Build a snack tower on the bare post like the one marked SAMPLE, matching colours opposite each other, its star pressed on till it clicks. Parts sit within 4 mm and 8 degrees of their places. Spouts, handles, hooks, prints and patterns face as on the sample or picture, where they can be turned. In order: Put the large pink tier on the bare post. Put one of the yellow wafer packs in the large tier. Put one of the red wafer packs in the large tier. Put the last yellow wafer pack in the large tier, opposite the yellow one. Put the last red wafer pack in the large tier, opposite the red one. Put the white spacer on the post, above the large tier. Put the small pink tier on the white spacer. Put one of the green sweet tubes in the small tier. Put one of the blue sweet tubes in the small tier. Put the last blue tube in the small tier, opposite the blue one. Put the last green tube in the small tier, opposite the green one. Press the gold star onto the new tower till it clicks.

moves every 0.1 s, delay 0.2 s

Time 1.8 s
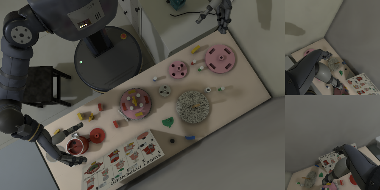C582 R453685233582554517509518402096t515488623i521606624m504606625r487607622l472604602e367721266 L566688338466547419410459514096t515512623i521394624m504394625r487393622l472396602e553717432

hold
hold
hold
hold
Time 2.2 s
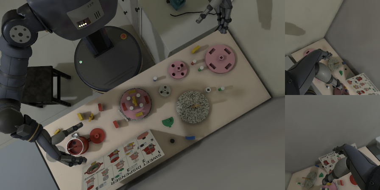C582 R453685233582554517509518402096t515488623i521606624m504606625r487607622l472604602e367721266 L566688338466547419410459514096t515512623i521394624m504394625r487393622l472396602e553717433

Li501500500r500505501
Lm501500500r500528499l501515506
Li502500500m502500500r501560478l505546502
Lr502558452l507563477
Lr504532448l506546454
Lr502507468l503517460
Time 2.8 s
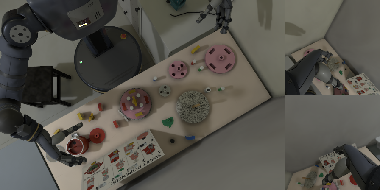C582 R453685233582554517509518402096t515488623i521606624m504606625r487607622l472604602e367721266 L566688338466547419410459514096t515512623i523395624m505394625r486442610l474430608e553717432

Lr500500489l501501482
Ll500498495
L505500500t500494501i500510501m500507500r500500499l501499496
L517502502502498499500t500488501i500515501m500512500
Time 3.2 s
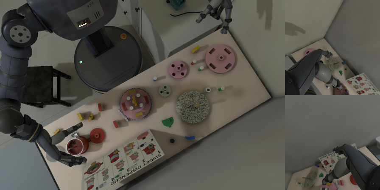C582 R453685233582554517509518402096t515488623i521606624m504606625r487607622l472604602e367721266 L566688338466547419410459514096t515512623i523394624m506394625r490460567l478462564e553717433

L528508503504495497500t500487501i501513500m500512500
L535518504506491495500t500487500i501511500m500512500
L537526505508489494500t500488500i500512500m500512500
L534533505509488495500t500487500i500512500m500512500
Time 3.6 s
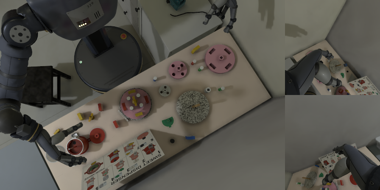C582 R453685233582554517509518402096t515488623i521606624m504606625r487607622l472604602e367721266 L575690339472552419408461508076t515500624i524410625m506406625r490460566l479461560e553716433

L529538504509488495500t500488500i500505500m500512500
L525542503509488495500t500496500i500505500m500505500
L522544502509488495500t500497500m500505500e495499507
L519545502510487496500t500501500i500501500m500501500
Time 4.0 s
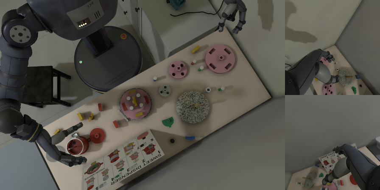C582 R453685233582554517509518402096t515488623i521606624m504606625r487607622l472604602e367721266 L589704341487562423406468490050t515486624i524422625m506420625r490460566l479461560e551717435

L517546502510488496500t500491499i500504500m500506499r500500498l500500498
L515547501510488496500t500499500i500501500m500501500r500500499l500501500
L514548501510488497500t500492499i500505499m500505499r500500499l500500499
L513547501510488498500t500502500i500499500m501498500r500500501l500500501e510493492
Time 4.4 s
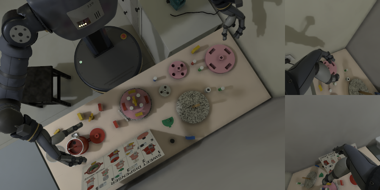C582 R453685233582554517509518402096t515488623i521606624m504606625r487607622l472604602e367721266 L598724342505573432408477469043t515483624i524424625m506424625r490460566l479461559e550717437

L511548500511488498500i500498500
L510548500511488499500
L510549499510488500500
L509550498510488500500
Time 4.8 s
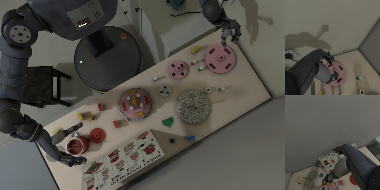C582 R453685233582554517509518402096t515488623i521606624m504606625r487607622l472604602e367721266 L605748343520583448416488448041t515481624i524425625m507425625r490460566l479461560e554717431

L507548498510489500500
L505543498509491500500
L504535498507493500500
L503527498e497511486
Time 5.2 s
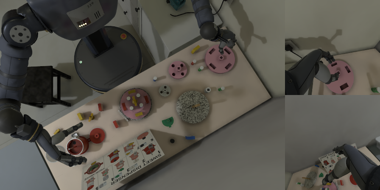C582 R453685233582554517509518402096t515488623i521606624m504606625r487607622l472604602e367721266 L609769343527590465426497433042t515482624i524425625m507424625r490460566l479461560e553729418

L502519498501499500500
L501510500
hold
hold
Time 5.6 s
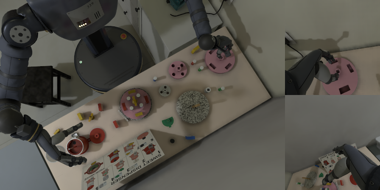C582 R453685233582554517509518402096t515488623i521606624m504606625r487607622l472604602e367721266 L611780343529591471429500429042t515482624i524425625m507424625r490460566l479461560e551732414

L500513497t500498500i500502500m500502500
L501526494500499501500t500496500m499501500
L501526495t501489498i499505499m499505499r500499498l500500498
L502519497t500496500i500504500m500504500r500499500l501500500
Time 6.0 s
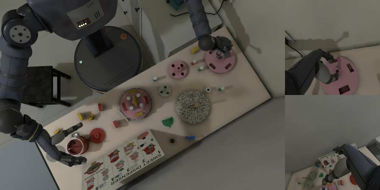C582 R452685233582554517509518402096t515488623i521606624m504606625r487607622l472604602e367721266 L611784342529591471429500429040t515481624i524426625m507425625r490460566l479461560e550735412

L501511499t500502501i500500501m500501501r500500501
Lt500495500i500502500m500502500r499500500l500500499
Lt501483496i499508498m500507498r500500497l500500497
Lt501481496i499510498m500508498
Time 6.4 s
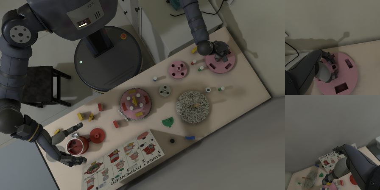C582 R453685233582554517509518402096t515488623i521606624m504606625r487607622l472604602e367721266 L611791341528591471430499429033t515477624i524428626m506429625r490460566l479461560e549737410

Lt501483495i499508498m500508498r500500497l501499497
L500497500t502485495i499509498m500507498r500500497
L500488500t501489497m500506499l501499498
L500478500t501488496m500507498r500500497l500500498e507491504
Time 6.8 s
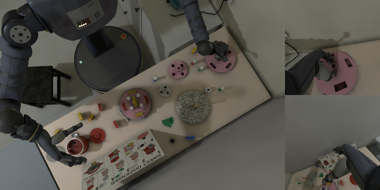C582 R453685233582554517509518402096t515488623i521606624m504606625r487607622l472604602e367721266 L611791341528592471430499429019t516468623i523433625m506433624r490460562l479460556e549737410

L500475500t502485495i499510498m500508498l500500498
L500478500t502483494i499510498m499508497r500499497l500500498
L500486500t502481493i499511497m499509496l500499498
Lt502480493i499512496m499510496r500499498
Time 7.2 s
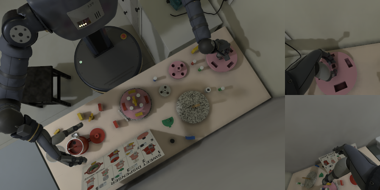C582 R453685233582554517509518402096t515488623i521606624m504606625r487607622l472604602e367721266 L611784341528592471430499429019t515468623i523434625m506434624r490460559l479460554e551734411

Ll500499499
hold
L499497500i499511497r499499499
L498485498500501499500
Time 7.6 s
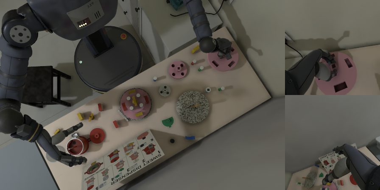C582 R453685233582554517509518402096t515488623i521606624m504606625r487607622l472604602e367721266 L611781341528592471430499429019t515468623i523434625m505435624r490459557l478459552e551733412

L497472495500503499500
L492463487500506500500
L487459479500508500500e510491492
L483461472500508500500e510494484
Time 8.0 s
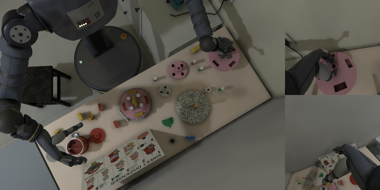C582 R453685233582554517509518402096t515488623i521606624m504606625r487607622l472604602e367721266 L610773339528591470428500431018t515468623i524435625m505435624r490458556l478458551e553731412

L480466467501509500500e507498477
L478472463500509500500e504502472
L477476461500509500500e503502469
L475479460500509500500e502503466
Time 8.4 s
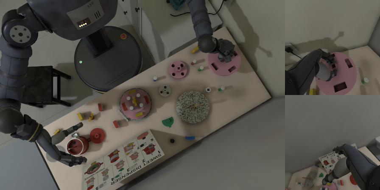C582 R453685233582554517509518402096t515488623i521606624m504606625r487607622l472604602e367721266 L603758326524592468419500441018t515468623i524435625m505435624r490458556l478458551e556730402

L475481459500509500500e500503464
L475485458500509500500t504479493i498512497r500499499e498502463
L475488457500509499500e496501463
L474490457499508499500e494501463
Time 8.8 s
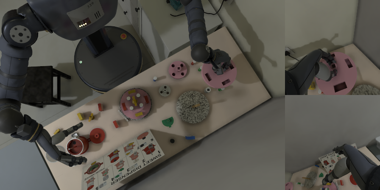C582 R453685233582554517509518402096t515488623i521606624m504606625r487607622l472604602e367721266 L592749308520592465412500452018t515468623i524435625m505435624r490458556l478458551e557731387

L474493456499508500500e492500463
L474497456500509500500
L475501459500509500500
L479505466500507500500
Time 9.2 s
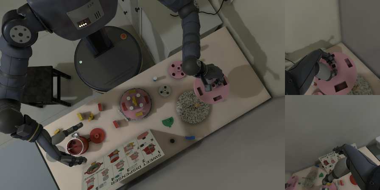C582 R453685233582554517509518402096t515488623i521606624m504606625r487607622l472604602e367721266 L581746288515591463407501464018t516468624i524434625m505435624r490457556l478458551e553731371

L484508474499504500500
L490511483499502500500
L494513491
L497508497
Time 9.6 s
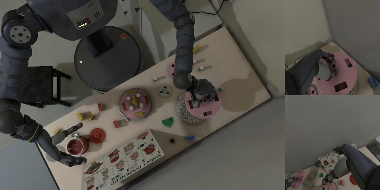C582 R453685233582554517509518402096t515488623i521606624m504606625r487607622l472604602e367721266 L572749274512591461404501472018t516468624i524434625m505435624r490457556l478458551e548732362

L499502500
hold
hold
hold
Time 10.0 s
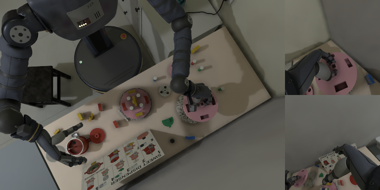C582 R453685233582554517509518402096t515488623i521606624m504606625r487607622l472604602e367721266 L571752273512591461404501472018t516468624i524434625m505435624r490457556l478458551e547733361

hold
L500503501500501499500t502480492i498513495m501509497
L499507501500502499500
L499509501e501501505
L500509500e501501503
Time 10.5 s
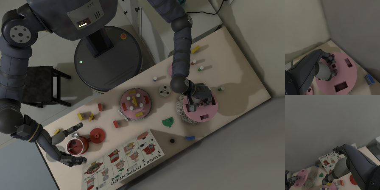C582 R453685233582554517509518402096t515488623i521606624m504606625r487607622l472604602e367721266 L571753273512591461404502473019t516468624i523434625m506435624r490457556l478458551e547734362

L500512500e499503503
L499517501e497505504
L500526501
L500534500
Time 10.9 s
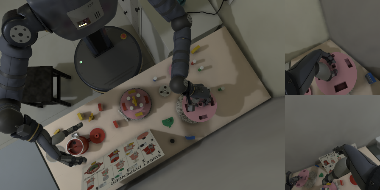C582 R453685233582554517509518402096t515488623i521606624m504606625r487607622l472604602e367721266 L571759273512591461403502474019t516468623i523435625m507435625r490457556l478458551e547735364

L500540500
L500541500
L499535501e493507503
L499527501e496504502
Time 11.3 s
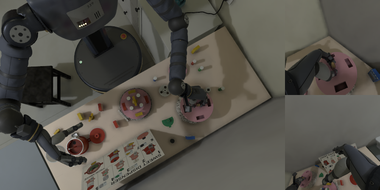C582 R453685233582554517509518402096t515488623i521606624m504606625r487607622l472604602e367721266 L571772273512591461403501474019t516468623i523435625m507435624r490457556l478458551e544739365

L500518500
L500511500
L500505500
hold
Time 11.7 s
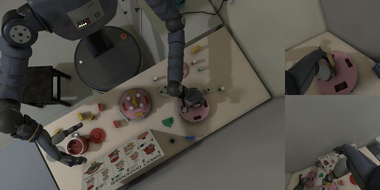C582 R453685233582554517509518402096t515488623i521606624m504606625r487607622l472604602e367721266 L571786273512591461404502474019t516468623i523435625m507435625r490457556l478458551e541741366

L499499501
hold
Lt502484495i499509498m499507498
L500500500t500495498i500503499m500502499
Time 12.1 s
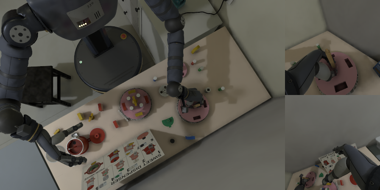C582 R453685233582554517509518402096t515488623i521606624m504606625r487607622l472604602e367721266 L571787273512591461403502474019t516468623i523435625m507435625r490457556l478458551e541741366

Lt500501500i500499500m500499500
Lt500502500i500498500m501498500
Lt500503500i500497500m500497500
Lt500504500i500496500m500496500
Lt500508500i500494500m500494500r500502504l500501502
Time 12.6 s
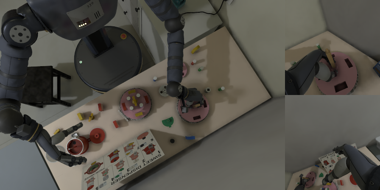C582 R453685233582554517509518402096t515488623i521606624m504606625r487607622l472604602e367721266 L571787273512591461403502474024t516471623i524432625m507432625r490457556l478458551e541741366

Li500497500r500501504l500502505
Lt499505501i500498500r500502507l500501504
hold
L500498501r500500503l501500502
